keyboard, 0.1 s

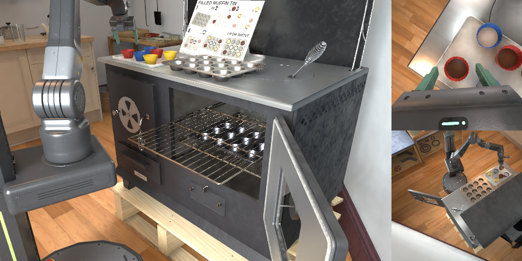R -333 210 1551, 4 90 43, 99 0 -10, 82. Base. Camera 1294, 0 40 91, 100 0 0

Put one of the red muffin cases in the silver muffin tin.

> a1 f9 w1
